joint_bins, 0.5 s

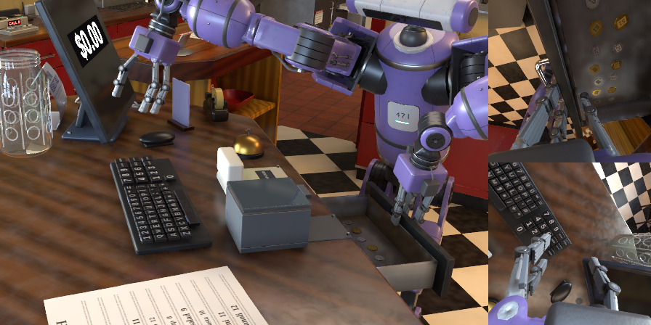R joints 130 16 94 93 95 86 93, 597 -517 310, 35 -21 -91, 3 -97 23, 85. L joints 137 73 -126 135 -74 47 -65, 369 108 80, -18 -18 -97, 70 -72 0, 26. Torso joints 446. Camera 1717 386 759, -81 -43 -39, -49 87 5

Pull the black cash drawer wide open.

128 128 128 129 128 128 128 169 129 131 127 131 124 127 130 115 128
